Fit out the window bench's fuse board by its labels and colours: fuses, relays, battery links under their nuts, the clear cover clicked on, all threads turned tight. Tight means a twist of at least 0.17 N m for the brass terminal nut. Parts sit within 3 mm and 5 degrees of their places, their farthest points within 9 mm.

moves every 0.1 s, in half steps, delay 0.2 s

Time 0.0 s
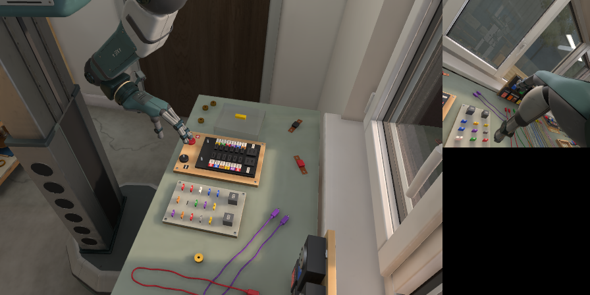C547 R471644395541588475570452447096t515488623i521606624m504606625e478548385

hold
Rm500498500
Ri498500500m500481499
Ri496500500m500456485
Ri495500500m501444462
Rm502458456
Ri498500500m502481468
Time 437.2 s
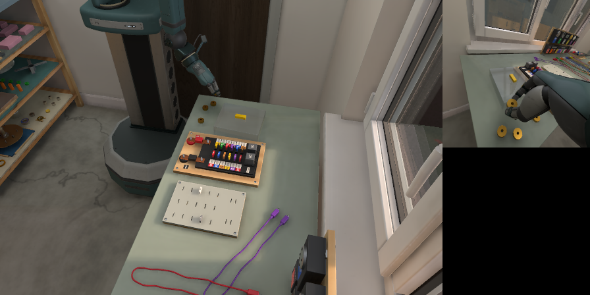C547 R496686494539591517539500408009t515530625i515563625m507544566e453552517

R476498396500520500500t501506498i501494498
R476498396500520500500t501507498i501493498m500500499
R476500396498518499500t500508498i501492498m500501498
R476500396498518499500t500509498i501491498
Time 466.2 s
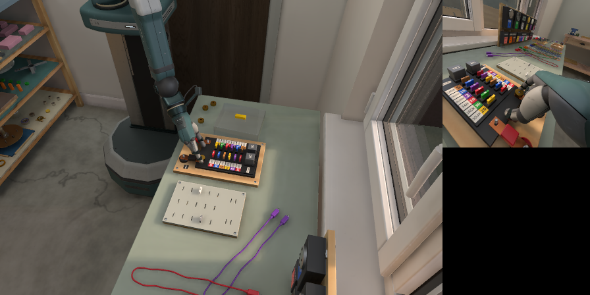C547 R485698434548588499500498400030t515527624i511601623m506544574e440571491

R488508519504502502500
hold
hold
hold
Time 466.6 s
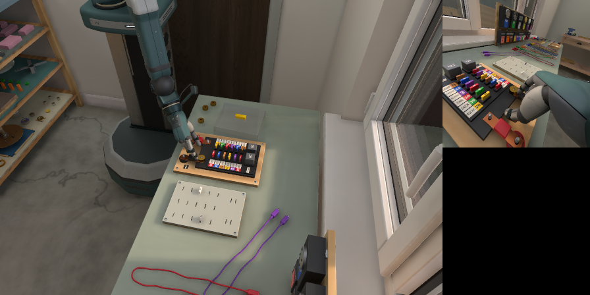C547 R481698435548588497498498400024t515527624i512589625m506543574e438570491

R492508523
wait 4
R486510522
R482510521
R479510523506504501500
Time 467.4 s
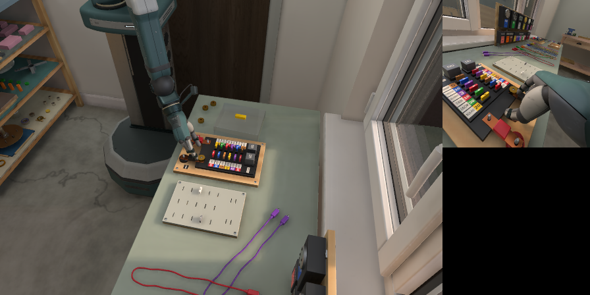C547 R481698434548588497498498400023t515527624i512588625m506543574e438571490

R475510522
R472510514
R471510502505506502500
R469508495506508501500
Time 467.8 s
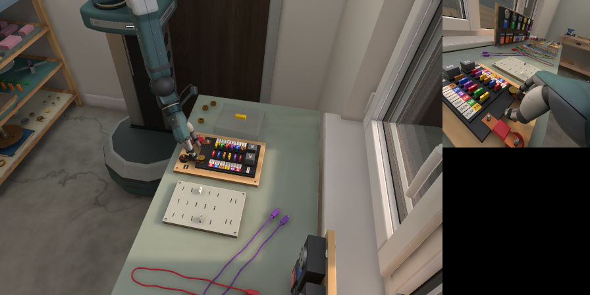C547 R481698434548588497498497400023t515527624i512586626m506543574e438571490

R471504492508508501500
R473486488508508501500
R479470482
R496470479
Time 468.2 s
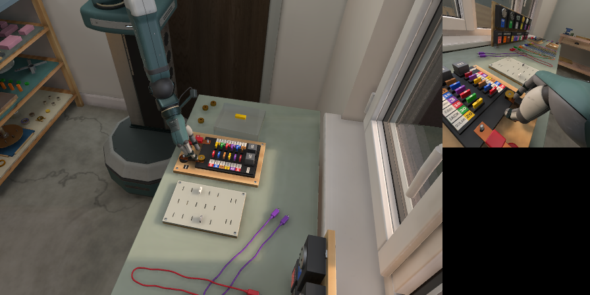C547 R480697429547588496496498400014t515527624i514569626m506543574e437571489

R521478468500500500500i498510505
R533498475500498500500i495525511
R526506490500498500500i496526511
R512504497500498500500i498516505
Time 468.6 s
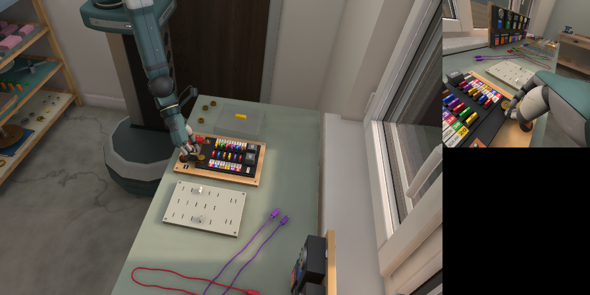C547 R482693424547588498495500400002t515527624i519544618m506543574e436569490

R504502500
hold
Ri499502500
R500500500
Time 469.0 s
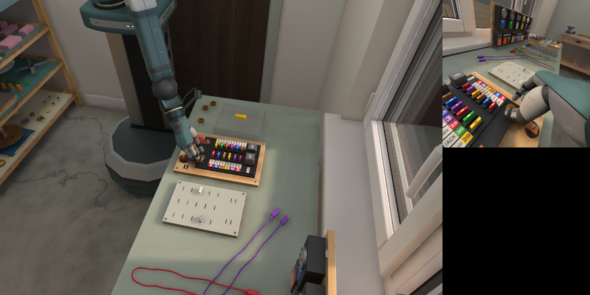C547 R484694424547588498496500400012t515527624i516565625m506544574e437571490

R503510499
R507520499
R507522499
R505518502500498500500
R503508503
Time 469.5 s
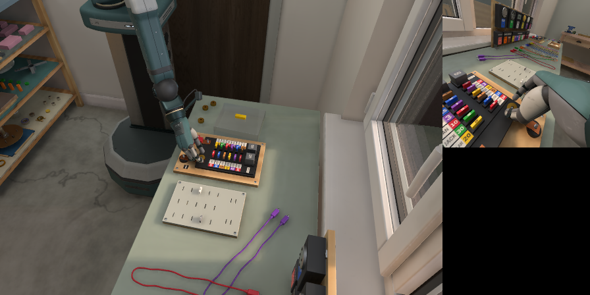C547 R485696424547588498496500400013t515527624i515566625m506544574e438573489

R502504505
R500502511
R498502519500498500500
R494502533
